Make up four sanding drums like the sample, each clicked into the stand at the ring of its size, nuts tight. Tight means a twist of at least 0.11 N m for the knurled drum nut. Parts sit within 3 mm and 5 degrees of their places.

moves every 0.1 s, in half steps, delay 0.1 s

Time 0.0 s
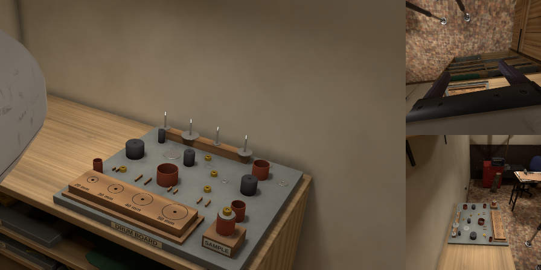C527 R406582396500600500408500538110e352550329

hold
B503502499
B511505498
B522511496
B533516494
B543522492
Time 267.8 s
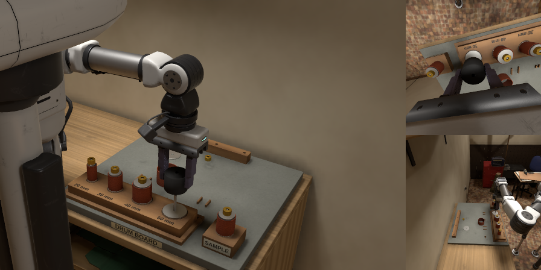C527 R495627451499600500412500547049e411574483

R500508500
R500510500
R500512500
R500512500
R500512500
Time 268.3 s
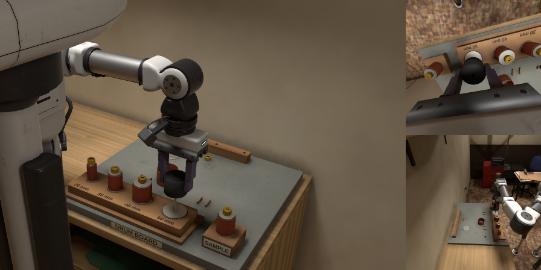C527 R495630451499600500412499547049e411575483

R500510500
R500510500
R500512500
R500512500
R500512500
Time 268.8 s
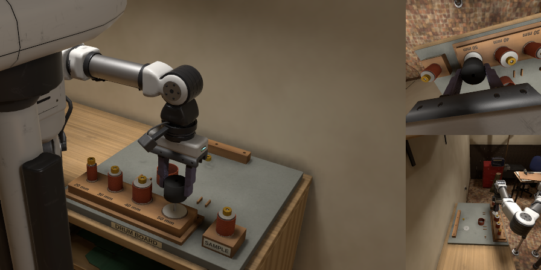C527 R495633451499600500412499547049e411576483

R500512500
R500512500
R500510500
R500510500
R500512500
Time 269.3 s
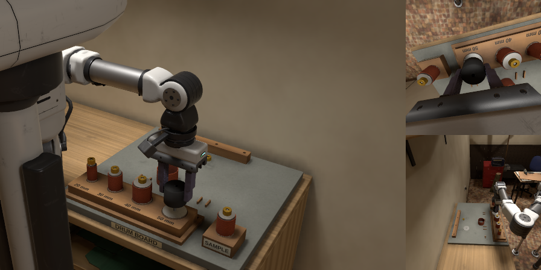C527 R495636451499600500412499547049e411578483

R500512500
R500512500
R500510500
R500510500
R502512499
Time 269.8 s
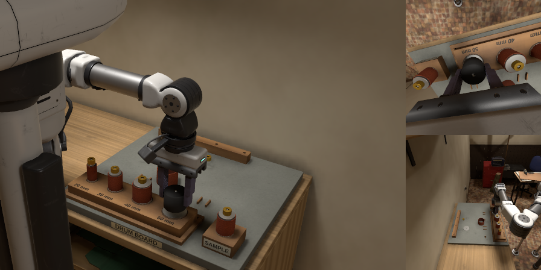C527 R495639451499600500412499547049e411579483

R500512500
R500510500
R500506500499498498500
R502502499500498500510
R502500499500500500500
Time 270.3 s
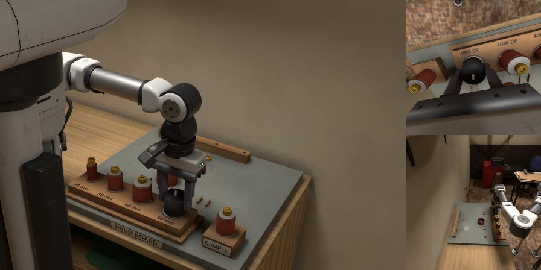C527 R495642451500600500412500547049e411581483

hold
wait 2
R500500500
hold
hold
R500484500
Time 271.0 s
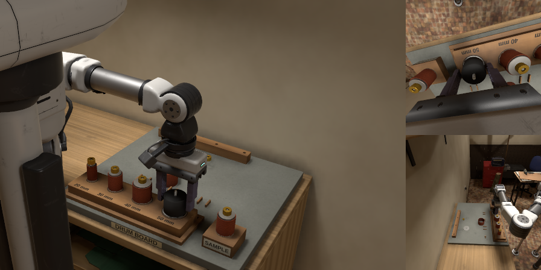C527 R495642451500600500412500547059e411580483

R500468500
R498448501e499482498
R497438503
R496442517
R495458535500500500504
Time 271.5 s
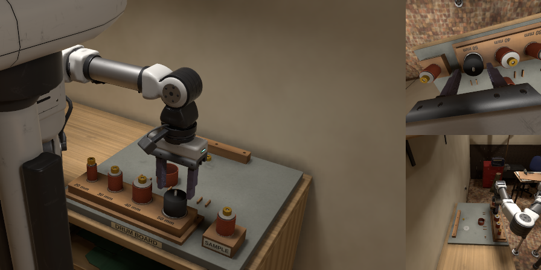C527 R495632451500600500412500547059e411577483

R490482559
R486502580
R484518596
R484524605
R482528605
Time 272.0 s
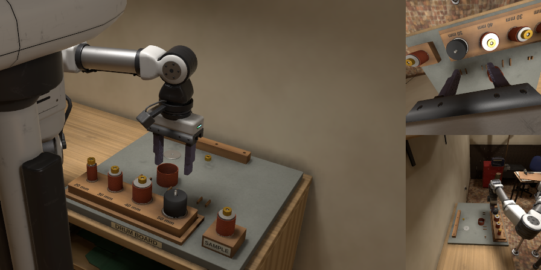C527 R492628467500600500412500547063e403577480

R483530598
R488536579
R492538558
R494534533
R498526512
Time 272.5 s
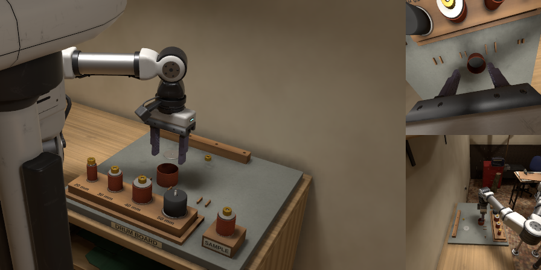C527 R488637489500600499412500547063e399582478

R501514502
hold
hold
R500508500
R500518500
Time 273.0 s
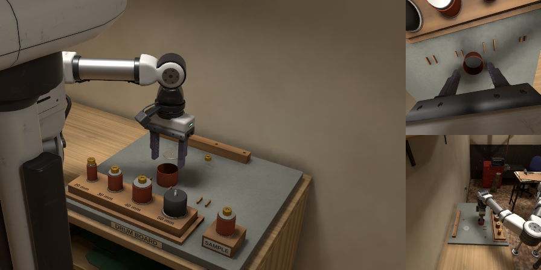C527 R488641491500600500412500547063e399583478

R500530500
R500536500
R500534500
R500528500
R500520500
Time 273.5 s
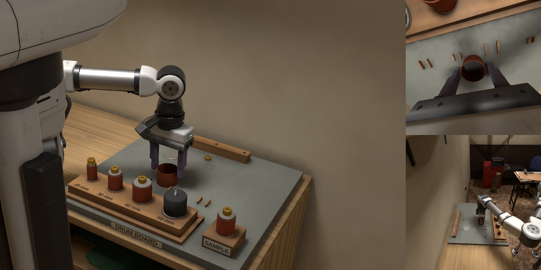C527 R487649491500600500412500547063e399587478

R500512500
R500506500
hold
hold
R500498500500500500497
hold
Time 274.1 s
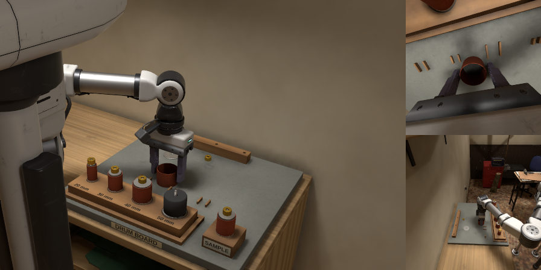C527 R487650491500600500412500547063e399588478

R500500500
hold
R500500500500500500497
hold
R500500500500500500497
